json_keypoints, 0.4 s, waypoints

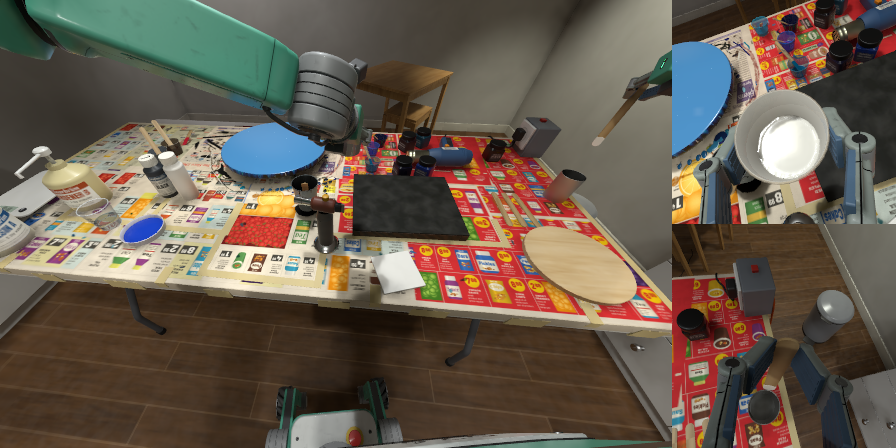R 652 -760 293, 65 -41 -64, -54 -84 0, 17. L 579 -71 249, 76 -26 -60, -33 -95 0, 58. Base. Head -4 47. Camera 123 -11 479, 67 -5 -74, -7 -100 0
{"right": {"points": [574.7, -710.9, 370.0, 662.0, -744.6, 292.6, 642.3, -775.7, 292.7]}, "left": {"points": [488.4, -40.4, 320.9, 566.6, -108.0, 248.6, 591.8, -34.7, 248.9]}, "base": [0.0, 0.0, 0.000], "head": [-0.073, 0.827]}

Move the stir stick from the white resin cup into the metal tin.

{"right": {"points": [557.4, -701.7, 313.4, 640.2, -742.4, 236.1, 629.3, -759.7, 236.2]}, "left": {"points": [480.7, 28.4, 319.2, 564.6, -30.9, 246.9, 582.9, 41.4, 247.3]}, "base": [-0.2, -0.3, 0.000], "head": [-0.083, 0.825]}
